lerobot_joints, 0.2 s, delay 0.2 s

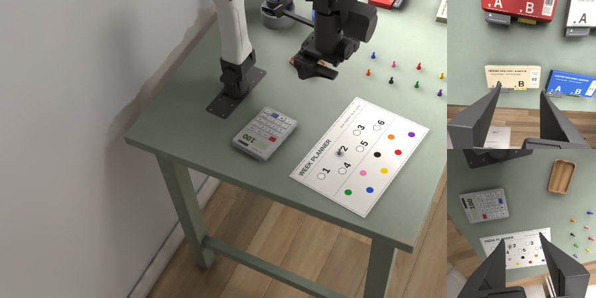R joints 3 0 94 89 88 3, 274 -279 171, -4 3 -100, 0 100 3, 66. L joints 1 28 72 83 91 1, 400 294 115, -4 1 -100, 0 100 1, 75. Camera 771 -1093 1087, -45 44 -78, 80 58 -13
{"right_j1.pos": 3.3, "right_j2.pos": 0.0, "right_j3.pos": 93.6, "right_j4.pos": 88.7, "right_j5.pos": 87.9, "right_j6.pos": 3.3, "right_grip.pos": 88, "left_j1.pos": 1.1, "left_j2.pos": 27.6, "left_j3.pos": 72.1, "left_j4.pos": 82.7, "left_j5.pos": 90.5, "left_j6.pos": 1.3, "left_grip.pos": 100}

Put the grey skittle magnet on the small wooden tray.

{"right_j1.pos": -0.5, "right_j2.pos": 6.2, "right_j3.pos": 88.7, "right_j4.pos": 87.7, "right_j5.pos": 87.9, "right_j6.pos": -0.4, "right_grip.pos": 64, "left_j1.pos": 1.1, "left_j2.pos": 27.6, "left_j3.pos": 72.1, "left_j4.pos": 82.7, "left_j5.pos": 90.5, "left_j6.pos": 1.3, "left_grip.pos": 100}
